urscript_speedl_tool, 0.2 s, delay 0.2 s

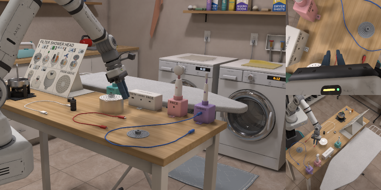R -65 337 1307, 36 93 -8, -23 0 -97, 19. Base. Camera 434, 0 25 97, 100 -2 0

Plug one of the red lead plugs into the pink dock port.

speedl(in_tool([-0.030, 0.020, 0.039, -0.14, 0.01, 0.38]), a=5)
rq_move(197)
set_base([0.000, 0.000, 0.00])
